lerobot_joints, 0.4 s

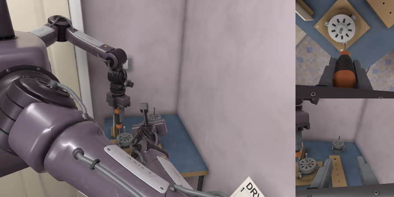R joints 53 63 -94 129 15 -19 -138, 463 -19 295, 66 71 -27, 75 -60 26, 44. L joints 107 45 -121 110 -69 5 -13, 439 205 212, -1 0 -100, 23 -97 -1, 29. Torso joints 922. Base. Camera 48 -554 707, 54 73 -42, 81 -59 1
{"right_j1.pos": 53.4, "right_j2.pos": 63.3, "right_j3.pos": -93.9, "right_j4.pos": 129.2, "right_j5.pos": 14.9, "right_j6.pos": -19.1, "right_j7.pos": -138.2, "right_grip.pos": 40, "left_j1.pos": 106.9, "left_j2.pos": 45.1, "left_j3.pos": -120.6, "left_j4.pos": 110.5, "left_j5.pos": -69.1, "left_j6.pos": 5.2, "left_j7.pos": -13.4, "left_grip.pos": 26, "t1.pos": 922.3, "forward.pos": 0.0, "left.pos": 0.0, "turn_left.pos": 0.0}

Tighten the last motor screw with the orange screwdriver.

{"right_j1.pos": 53.5, "right_j2.pos": 63.3, "right_j3.pos": -93.9, "right_j4.pos": 129.3, "right_j5.pos": 14.7, "right_j6.pos": -19.1, "right_j7.pos": -138.0, "right_grip.pos": 40, "left_j1.pos": 108.5, "left_j2.pos": 44.4, "left_j3.pos": -123.4, "left_j4.pos": 110.8, "left_j5.pos": -66.8, "left_j6.pos": 5.7, "left_j7.pos": -31.2, "left_grip.pos": 1, "t1.pos": 921.7, "forward.pos": 0.1, "left.pos": -0.1, "turn_left.pos": 0.0}
